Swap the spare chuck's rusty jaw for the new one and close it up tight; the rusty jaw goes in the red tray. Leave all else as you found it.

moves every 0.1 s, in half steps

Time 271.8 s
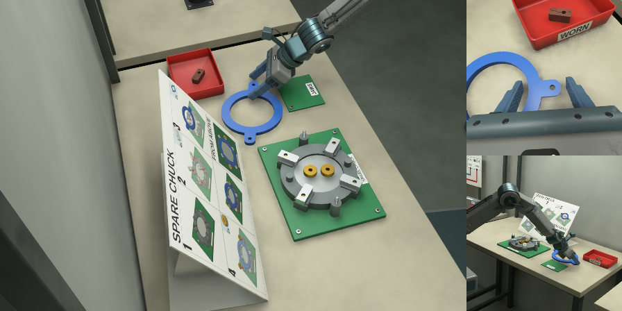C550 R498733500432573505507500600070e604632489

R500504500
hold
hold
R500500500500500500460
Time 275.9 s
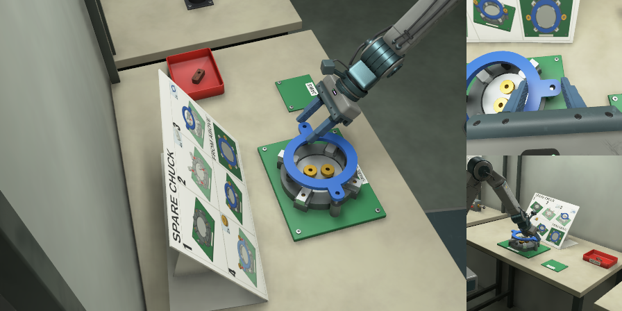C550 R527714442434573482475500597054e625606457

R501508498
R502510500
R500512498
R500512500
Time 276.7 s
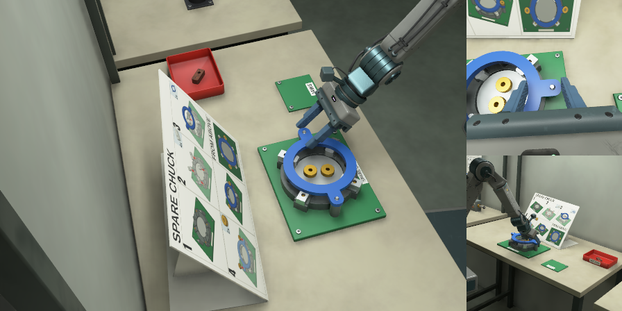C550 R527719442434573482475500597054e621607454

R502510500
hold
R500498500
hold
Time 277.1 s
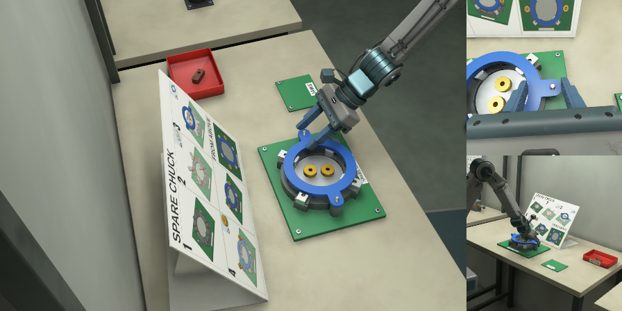C550 R527720442433572482474500597054e621608454

hold
hold
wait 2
R502500500500500500516
hold
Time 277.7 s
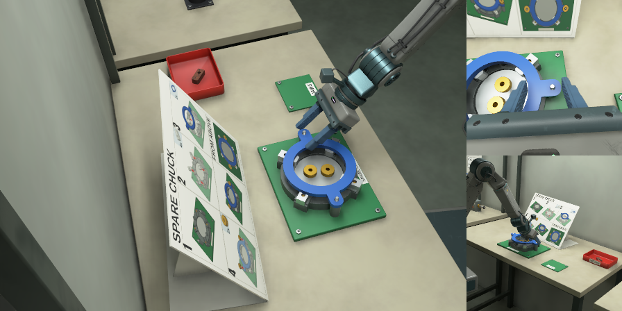C550 R527720442433573483475500597070e621608454

hold
hold
hold
hold
R500488500
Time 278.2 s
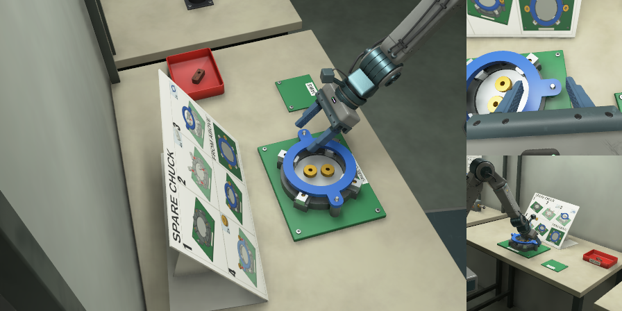C550 R527720442434573482475500597070e621608454

R501474496498502499500
R503470477495508489500
R504474456493514481500
R503486454495516472500
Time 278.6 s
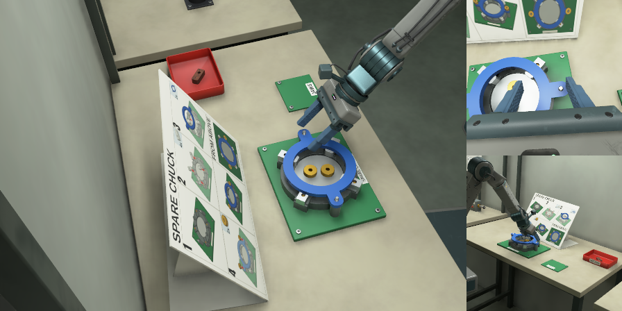C550 R528714437438577484480505598070e625606458

R503494460496516466500e480522562
R502496467499516463476e469526541
R505500460502512458500e453530520
R504502464504512456500
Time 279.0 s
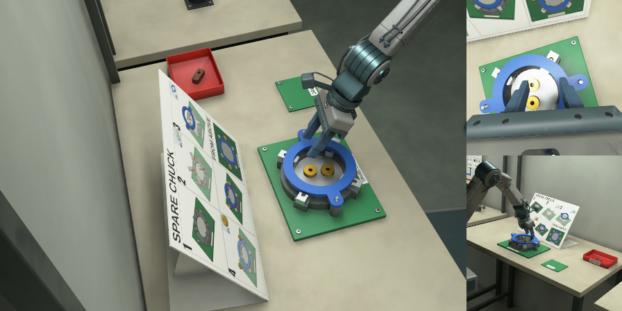C550 R528713430456589489493508599049e618611468

R505506468505512453500
R505510472508512455500
R504516476508510459500
R503518485506508468500
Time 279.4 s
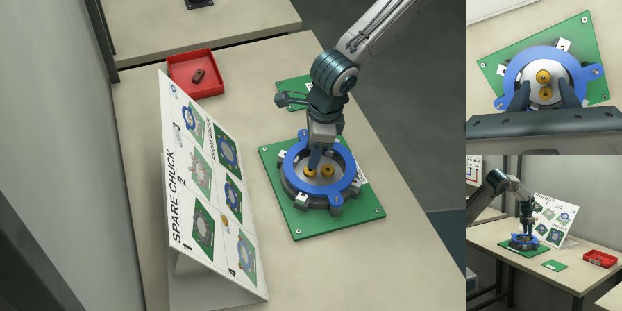C550 R529715422492600497505503600046e604621465

R501512494505504480500
R502506500
hold
R500500502500500500500
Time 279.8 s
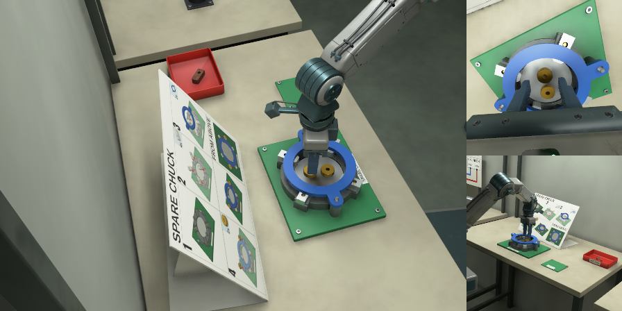C550 R530717422500600500507500600046e600624463

hold
hold
R500510500500500500494
R500520500
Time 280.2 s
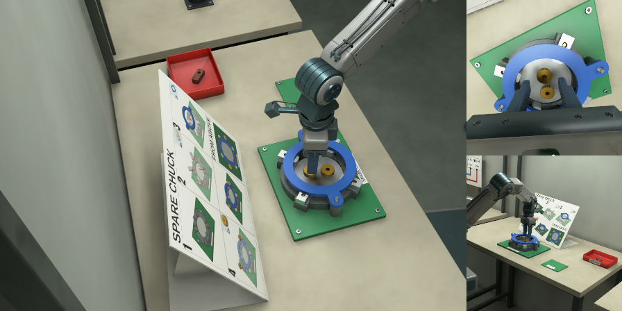C550 R529717422500600500507500600046e599625464

R498530500
R498534499
R500532500
R500526500
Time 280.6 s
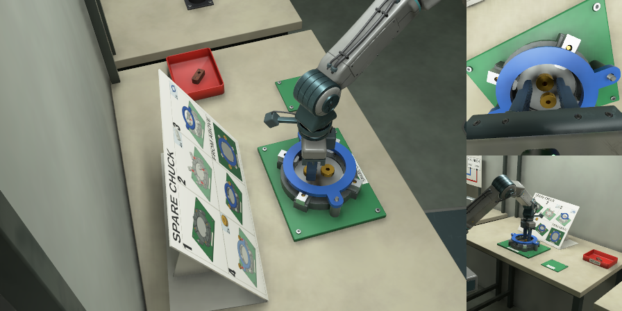C550 R529724421501600500507500600040e597627463

R500516500
R500508500
hold
hold
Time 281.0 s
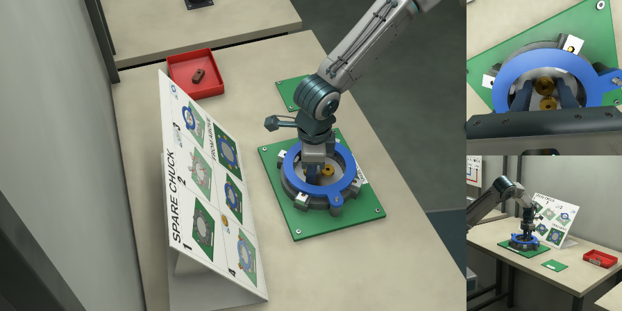C550 R529727422501600500507500600040e596628463

R500500500500500500460
hold
hold
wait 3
R500488500
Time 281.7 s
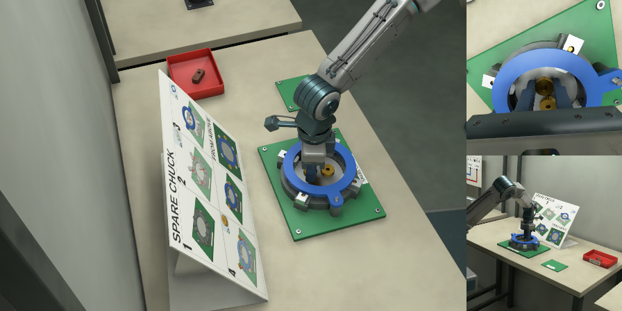C550 R529727422501600500507500600028e596628463

R500472502
R500452510500496500500
R499440523500492500500
R497450548500488500500
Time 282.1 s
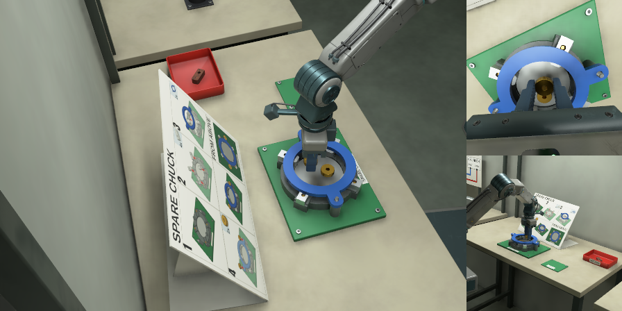C550 R529718424500600500504500600028e600625465

R497470571500486500500
R497488581500486500500
R498498577500488500500
R498504558500492500500
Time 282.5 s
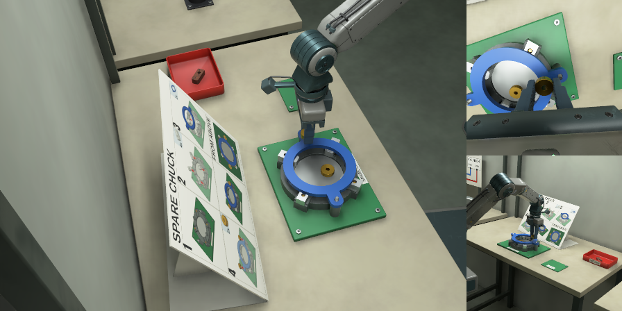C550 R528714438500600499495501600028e604623473

R499508537500496500500
R498508519502498500500
hold
R500502500
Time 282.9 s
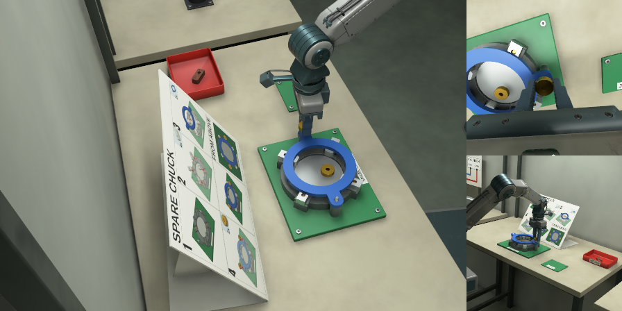C550 R528715445501600500492500600028e604624475

R500500500
hold
hold
R500502500
R500504500
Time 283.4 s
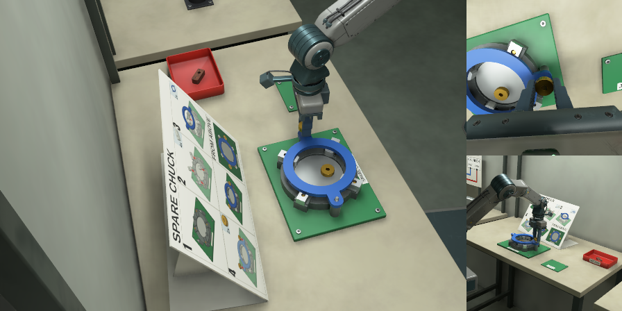C550 R528716445500600500492500600028e604624475

R500506500
R500508500
R500508500
R500508500
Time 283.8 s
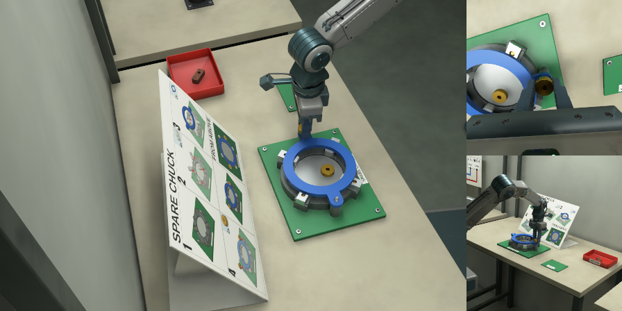C550 R528718445500600500492500600029e603625475

hold
hold
R502504500498544500500
R502502500498590500500
